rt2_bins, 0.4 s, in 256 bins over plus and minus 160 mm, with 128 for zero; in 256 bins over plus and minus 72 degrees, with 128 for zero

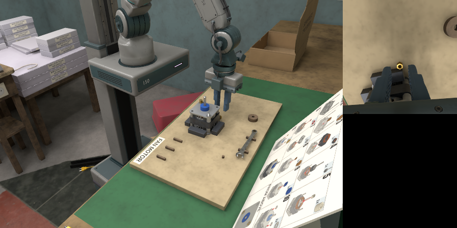R 500 -37 68, 0 0 -100, 100 0 0, 24. Camera 890 -704 545, -57 61 -55, 75 65 -5

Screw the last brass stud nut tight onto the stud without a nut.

0 127 128 122 128 128 128 199
